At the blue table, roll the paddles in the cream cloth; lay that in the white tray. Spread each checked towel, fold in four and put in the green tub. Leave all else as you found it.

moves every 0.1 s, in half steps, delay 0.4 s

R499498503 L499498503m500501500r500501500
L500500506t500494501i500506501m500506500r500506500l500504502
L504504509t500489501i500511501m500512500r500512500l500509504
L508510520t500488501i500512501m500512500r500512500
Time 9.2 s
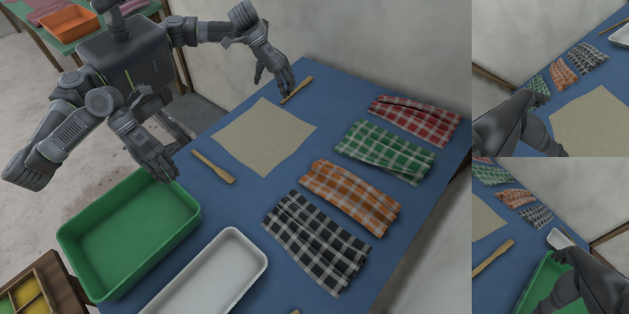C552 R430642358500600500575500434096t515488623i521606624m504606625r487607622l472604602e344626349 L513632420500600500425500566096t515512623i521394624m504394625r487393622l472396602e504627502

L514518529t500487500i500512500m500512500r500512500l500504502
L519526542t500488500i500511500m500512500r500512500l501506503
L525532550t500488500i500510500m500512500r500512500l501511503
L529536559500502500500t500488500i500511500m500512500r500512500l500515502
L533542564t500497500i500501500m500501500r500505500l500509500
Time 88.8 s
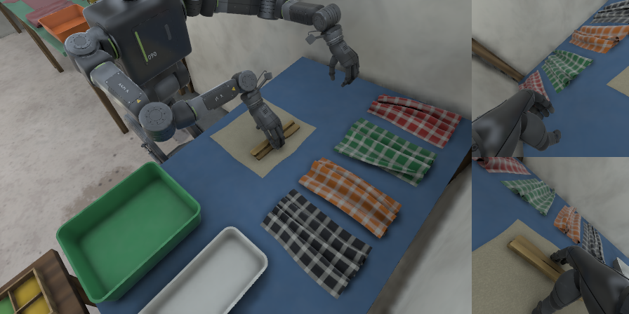C552 R511678412498600503570504428096t515488623i521604625m504606625r488607621l472604602e427628386 L579658456500600500435500576035t515478625i521429626m504428625r488428622l473426609e520620538

R493498503
hold
R496498502i500499500
hold
hold
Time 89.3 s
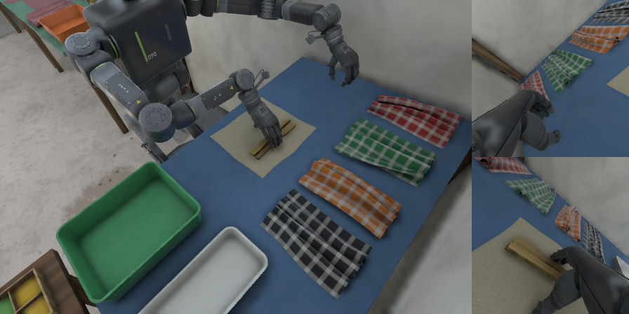C552 R509678414497600503570504429096t515488623i521607624m504606625r488607621l472604602e426628386 L579658456500600500435500576035t515478625i521429626m504428625r488428622l473426609e520620538

hold
R496496502
R494496502
R492496506
R490498506
R488498507
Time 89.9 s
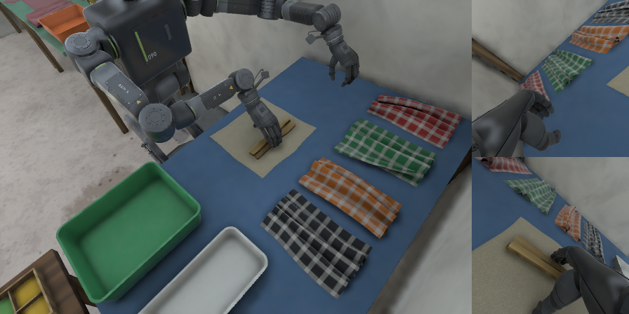C552 R508679415497600503570504428096t515488623i521606624m504607625r488607621l472604602e426628386 L579658456500600500435500576035t515478625i521429626m504428625r488428622l473426609e520620538

R486498508500502500500
R487498510
R487498510
R487498510
R488498507
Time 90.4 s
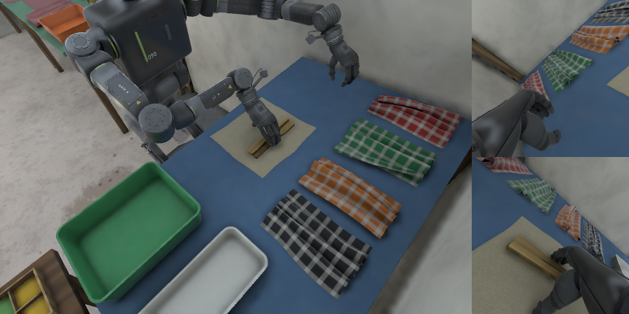C552 R507678416497600503570504428096t515488623i521606624m504607625r488607621l472604602e425629386 L579658456500600500435500576035t515478625i521429626m504428625r488428622l473426609e520620538

R490500506
R493498503500502500500
hold
hold
R498498501
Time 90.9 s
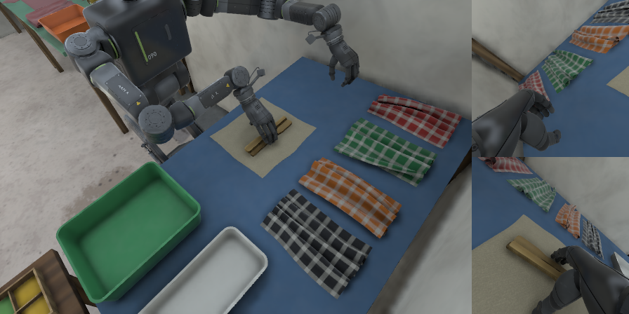C552 R504678418497600503569504428096t515488623i521606624m504607625r488607621l472604602e425630386 L579658456500600500435500576035t515478625i521429626m504428625r488428622l473426609e520620538

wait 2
R497494499t500505501i500489502m500494500r500494500l500496502 Lt500497500i500502500m500501500r500503500l500503500
R497488499t500511501i500483502m500488500r500488500l500492504 L495498498t501491498i500505499m500502499
R499478498t500512501i500497501m500487500r500488500l500493504 L493498494t500497500i500502500m500501500l500502500
R498472496499498498500t500513500i500504500m500487500r500488500l500495503 L490498491t500493498i500504499m500502499
R498470496t500512500m500487500r500488500l501493503 L489498489t499502500i500499500m500501500
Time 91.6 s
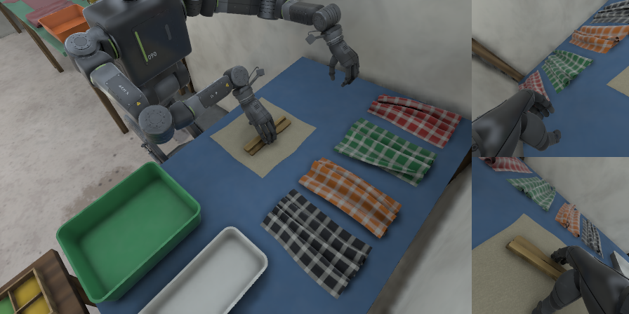C552 R504678419497600503569504427096t515489623i521604624m504605625r488605621l472603603e425630386 L579658456500600500435500576034t515477625i521429626m504429625r488429622l473427609e520620538

R498470494499498498500t500512500m500488500r500488500l501490503e503480492 L486498488i500499500m500502500
R500476494t500512500m500488500r500488500l500490502 L486498486t500504501
R501482493497498499500t500511500m500488500r500488500l500489500 L485498485
R501490491t500509500m500489500r500488500l500490500 L482500483
R501494487499498498500t500508500m500495500r500495500l500490500 L482502482
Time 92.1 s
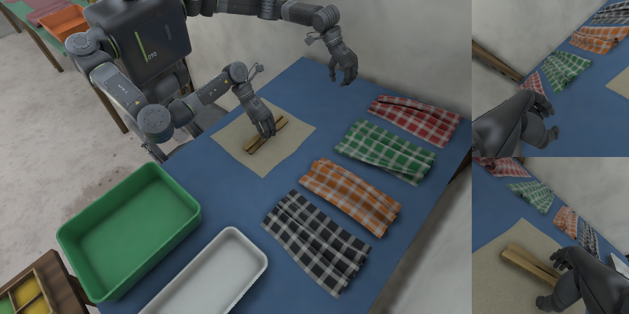C552 R504672418498600502569503428064t515511624i521600625m504582625r488582621l473588609e425627385 L577658453500600500435500576027t515473624i521432625m504431625r488431622l473429609e520620538

R499498481499498498500t500502500m500497500r500496500l500496500 L477504477
R498498475t500502500m500498500l500496500 L473504472
R499498470499498498500t500499500i500499500m500500501r500510500l500508500 L470506469
R500498463499498498500t500504499i500496501m500499500r500510500l500508500 L466510464
R498500460t500502500i500495500r500497500l500497499 L462512461497500499500
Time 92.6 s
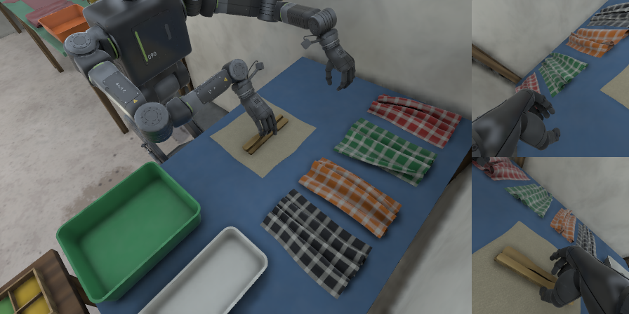C552 R505671415499600501570502429047t515523625i521600625m504570625r488570622l473574609e425625383 L574659449500600500435500576028t515475624i521432625m504432625r488431622l473429609e520621536

R499498455499498498500i500491500r500495500 L462514460
R498498453499496498500i500490499r500495500l500496500 L461514458
R500498452i500490500r500497500l500497500 L458514457
R499500451499498498500i500489500 L458514455
R498500449497498499500i500488500 L458514457
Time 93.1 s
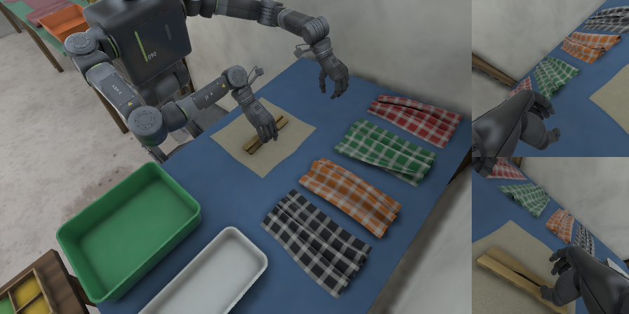C552 R505671406500600501572501430041t515525624i521593626m504568625r488572622l472574609e421625379 L566662441501600499435501576028t515475624i521432625m504432625r488431622l473429609e520624532

R499498451i500488500 L460514456499500498500
R500498452499498498500i500496500e484488483 L461514458
R499498455499498498500t500506499m500499500 L462514460
R497500456t499500500i500497500m500500501 L463512463
R498498460499498498500t500501500i500498500m500499500 L467510466e498508475
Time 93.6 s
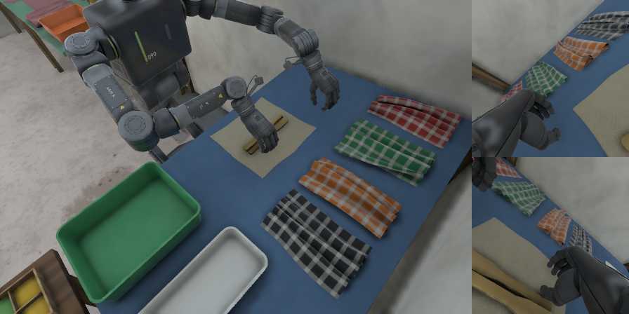C552 R505671394501600499573499432032t515525625i521575626m504568625r488569622l472571609e416624374 L557666430501600499435501576028t515475624i521432625m504432625r488431622l473429609e519628525

R498498464t500498500i500495500m500501500 L471510471e497506477
R498498468 L476508473e498506479
R499498477500498500500m500501500 L480506478499500498500
R499498481t500499500 L485504485
R497498488 L487500490
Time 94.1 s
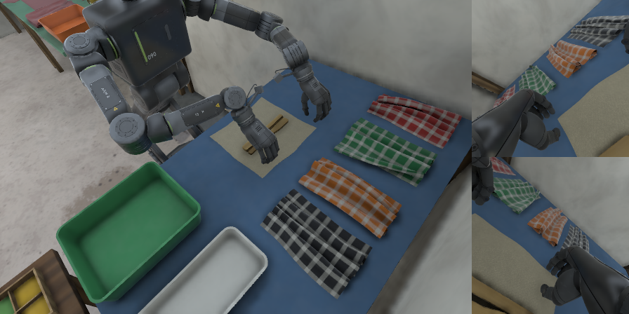C552 R506671384502600499574498433028t515527624i521571626m504568625r488569622l472571609e412622371 L548670421501600499435502576028t515475624i521432625m504432625r488431622l473429609e518631518

R498498494
hold
hold
hold
hold
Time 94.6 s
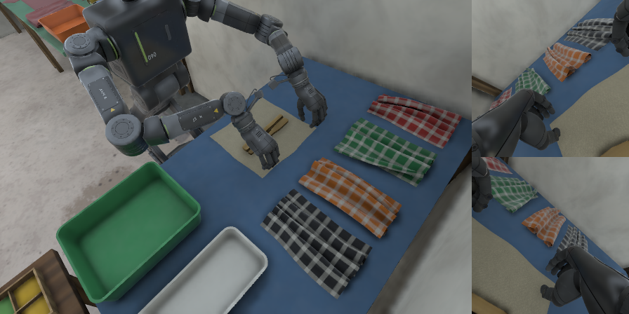C552 R506671380502600499575498434028t515525624i521569626m504569625r488569622l472571609e411622370 L545671418502600498435503576028t515475624i521432625m504432625r488431622l473429609e517632515

R496502502 L498502501
R496506502 L498506501
R494512502 L496512502
R496516502 L496516502
R494520502 L494520502
R494522502 L494522502
R494522502 L494522502
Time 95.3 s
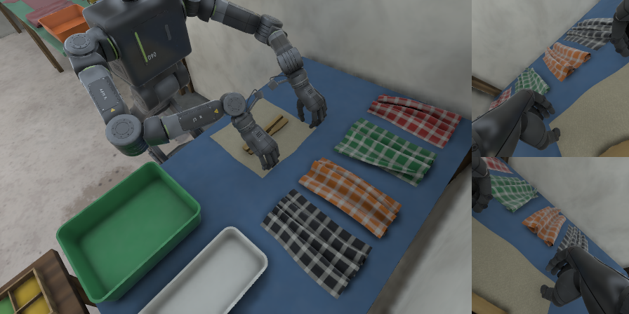C552 R506672380501600499575498434028t515525624i521569626m504569625r488569622l472571609e411622370 L545672418502600498435503576028t515475624i521432625m504432625r488431622l473429609e517633516

R494520502 L496520502
R496514502 L496514502
R496508502 L496510502
R498504501
hold
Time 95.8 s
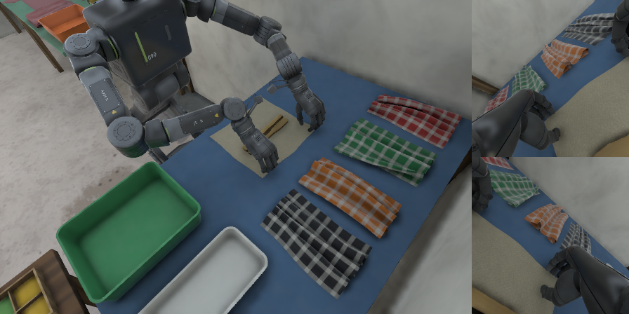C552 R505678380501600499575498434028t515525624i521569626m504569625r488569622l472571609e410625371 L545678419502600498435503576028t515475624i521432625m504432625r488431622l473429609e516635516

hold
Rt500502500i500497500m500497500r500497500l500497500 Lt500499500i500502500m500502500r500503500l500503500
R496502502t500504500i500494500m500495500r500495500l500495500 L496502502t500496500i500504500m500504500r500506500l500505500
R493502503m500495500r500495500l500495500 L495502504i500504500m500504500l500505500
R492502506t500504500i500494500m500495500r500495500l500495500 L494502507i500504500m500504500r500506500l500505500
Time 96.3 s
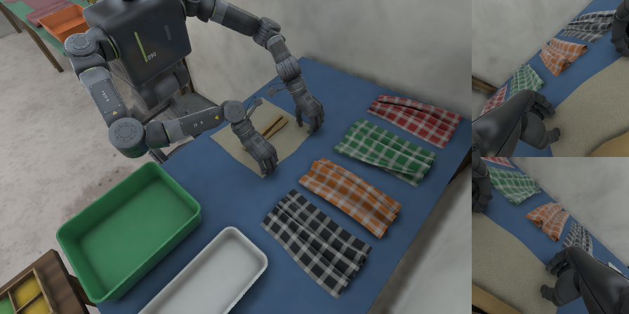C552 R505679381502600499575498434028t515525624i521568626m504569625r488569622l472571609e410626371 L545679419502600498435503576028t515474624i521432625m504432625r488431622l473429609e516636516

R492502506t500504500i500494500m500495500r500495500l500495500 L494502507t501497500i500504500m500504500r500506500l500505500
R492502506i500494500m500495500r500495500l500495500 L492502508t500497500i500504500m500504500r500506500l500505500
R490502506t500503501i500493500m500495500r500495500l500495500 L492500508i500505500m500504500r500506500l500505500
R490502506t500504501i500493500m500495500r500495500l500495500 L492500508500500500500t500497500i500505500m500504500r500506500l500505500
Rt500504500i500493499m500495500r500494500l501495500 L494500507i500505500m500504500r500506499l500505500
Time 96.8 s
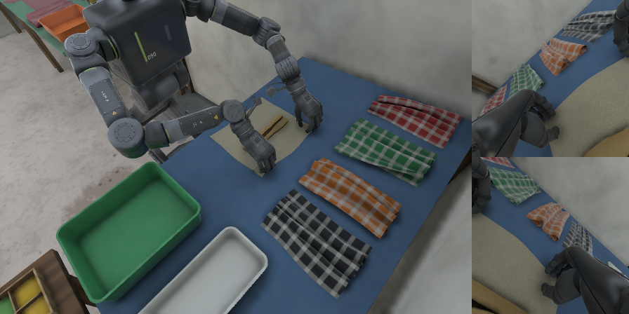C552 R504679381502600499575498434015t515530624i521561626m504561625r488561622l472563609e409626371 L544679419502600498435503576018t515470624i521437625m504438625r488440622l472437609e515636517

R493502503t500506500i500492498m500495500r500494500l501495500 Lt500497501i500505500m500504500r500506499l500505500
Rt500506500m500495500r500494500l500495500 L497502503t500497501i500506500m500505501r500505500l500505500
Rt500506500m500494500r500494500l500495500 Lt500496500i500506499m500505500l501506500
Rt500508499m500494499l500495500 Lt500494500i500507499m500505500r500502500
Rt501509498m500498499 Lt500494500i500506499m500506500
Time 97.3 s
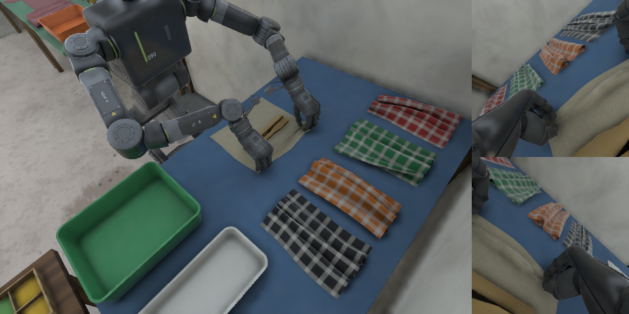C552 R503679382502600499575498434001t515536625i521551626m504554626r488553622l473555609e409627371 L543679421502600498435503576007t515466624i521443626m504444625r488450621l472445609e515636519

Rt501517494i499491497m501496498 L498502501t500494500l500501500
Rt502525490i498486495m501495497 Lt500493500
Rt503526489i498485494m501494496 Lt500493498i499503499m500502499
Lt501484494i499508497m500504497
Lt502475491i498512495m501506497
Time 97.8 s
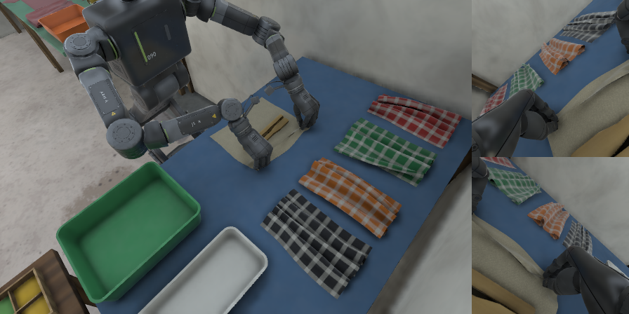C552 R502679383502600499575498434000t515539626i521552626m504549626r488547622l472549609e409627371 L543679421502600498435503576000t515461625i522451625m504452626r488453622l473451609e515636519

Rm500494497 Lt503474490i498513494m501506497
hold
hold
hold
R496500500 L499500503
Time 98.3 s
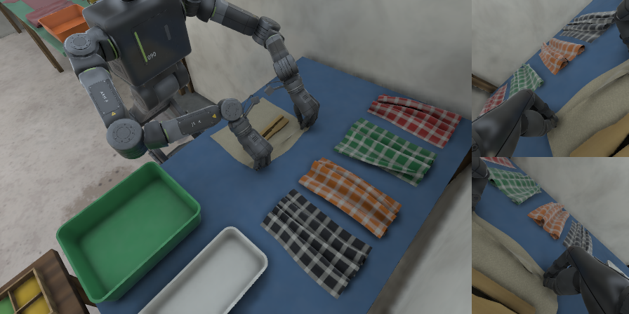C552 R502679383502600499575498434000t514539625i520551626m505549625r488547622l472549609e409627371 L542679421502600498435503576000t514456625i521450625m504453626r488453622l472451609e515636519

R496496502497500499500 L497496503499500498500
R494490502497500497500e498492494 L495490504
R493486503e496490495 L493484505497500497500
R493480503497500497500e495490493 L493478505495500498500
R492478506496500495500t503524490e496494495 L493476505494500496500
R492478506 L493478505
R493480505498500496500 L493478503497500497500i498516493
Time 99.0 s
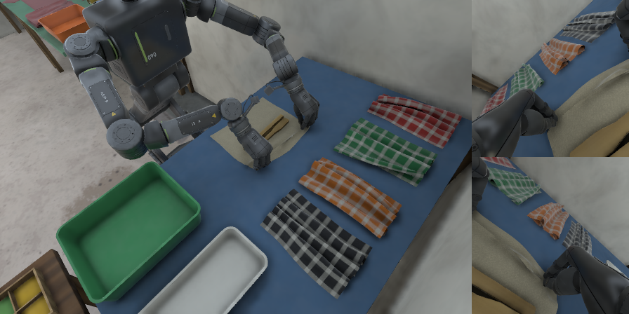C552 R502678383503600498575496434000t514540625i520551626m504549625r488547622l472549609e408626370 L542679421502600498435503576000t514454625i521449626m504453626r488453622l472451609e516636520

R496484502498500496500 L494482502
R496490502t502506498i501497499m500501500r500504500l500504500 L496488502498500496500
L498494501499500498500
R498496501t502507498
Lt501503500i501501500m499496500r500496500l500496500
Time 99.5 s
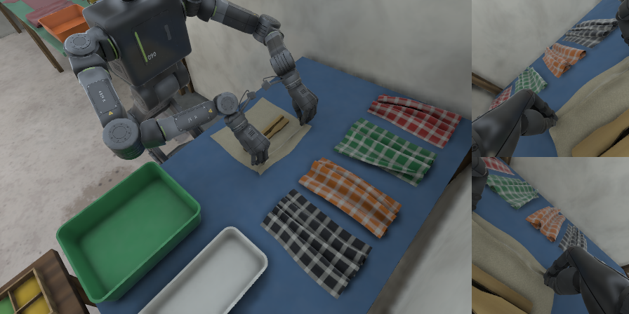C552 R501674384506600495575493434000t514543624i520550625m504548625r488547622l472549609e407624369 L541674422505600494435508576000t514454625i521449626m504453626r488453622l472451609e516635522

Rt501504499i500499499 Li502500500
Rt501502499i500500499 Lt501503499
Lt500501499
Ri500501500m499500500 Lt501498499i500500499
Ri500501500 Lt501496499m500501500
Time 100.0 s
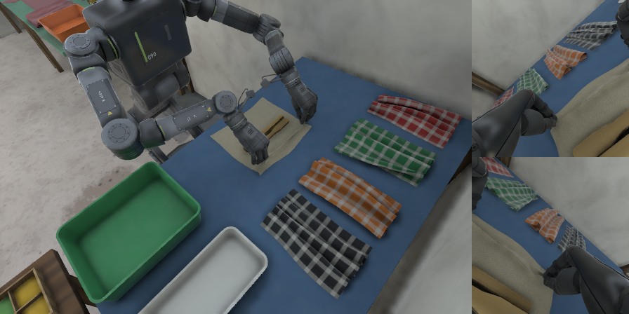C552 R501673384506600495575492434000t514542625i521550626m504550625r488551622l472553609e407624369 L541673422506600493435509576000t514456625i521448626m504451626r488451622l472449609e516635523

hold
Rt500504499 Lt501497499
Rm501500500 Lt501498499
Rt501503499 Lm501501499
Lt502497499
Lt502496499
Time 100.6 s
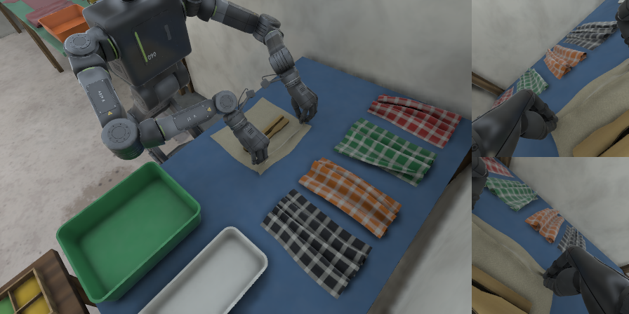C552 R501673384506600495575492434000t514540625i521549625m504549625r488551622l472553609e407624369 L541673422506600493435509576000t513459624i521451625m503450626r488449622l472447609e516635523

Rt501504498
hold
Rt501505498
Rt501506499
hold
hold
Rt500503498i501502500
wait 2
Rt501505499i500501500 Lt501496499
hold
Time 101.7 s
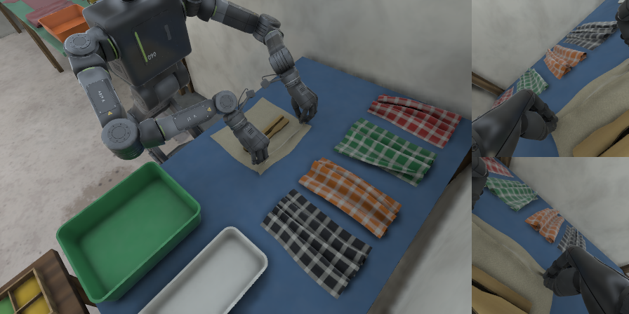C552 R501673384506600495575492434000t514540625i521549625m504550625r488551622l472553609e407624369 L541673422506600493435509576000t513459624i521452625m504450625r488449622l472447609e516635523

hold
Lt501497499i501497501
Rt501504498i501502500
Rt500498500i501510503m499505501r500505500l499505501 Lt501503500i502490503m500496501r499495501l499495501
Rt500486500i502518502m499518502r499517501l499512501 Lt501515500i501482502m500489500r500489500l499489501
Rt500477501i501521501m500520501r500521501l500520500 Lt501524500i501476501m500481500r500479500l499479500
R497498499501500502500t500480500i499519499m500513499r501513499 L498498501503500501500i499481498l501482499
R497500499i499513499m500510499r501509499 Lm500486500r500490500
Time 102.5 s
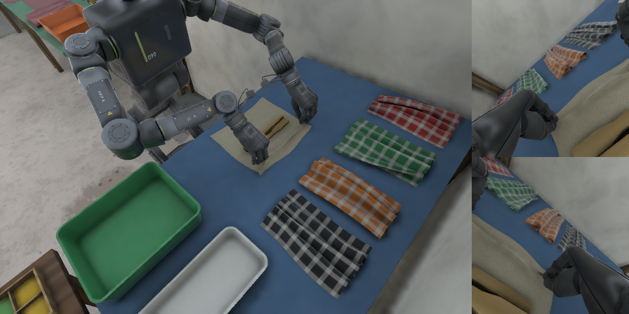C552 R501673384506600495575492434000t514540624i522549625m504550625r488551622l472553609e407624369 L541673422506600493435509576000t513459624i522450626m504449626r488449622l472447609e516635523

R500500500501500502500i499506499r500506499l501507499 L497498499503500501500i499497499r500494500l501495499
R500500500503500501500t501499500 L497500499503500501500
R500500500503500503500t501500500
Rt501501500 L497500499502500504500t500499501i499500500
R497500499501500502500i499499500 L496500500502500504500t501499501i499501500
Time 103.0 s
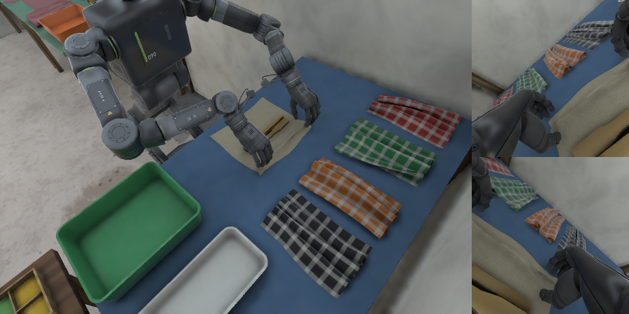C552 R501673384505600495575493434042t514517624i522576626m504572625r488573622l472574609e407624369 L541673422505600494435508576042t514482624i522424626m504427626r487427622l472424609e516635522

R499500498501500502500 L497500499
R499502498503500503500t500501500 L497500499503500501500
L497502499
R497502499 L497502499503500501500
R498502501
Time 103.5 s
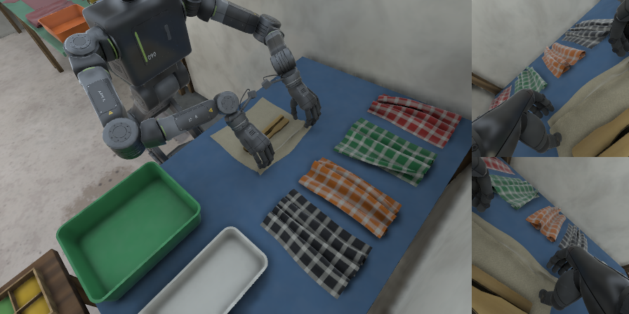C552 R501674384503600497575495434043t515518624i521576626m504575625r488576622l473578609e408624369 L541674422503600496435505576043t515482625i521424626m504424626r487424622l472422609e516635521

R498502501 L498502501
R498504501 L498504501
R497506499 L498508501
R497510499501500502500 L498510501
R498512501 L496512502
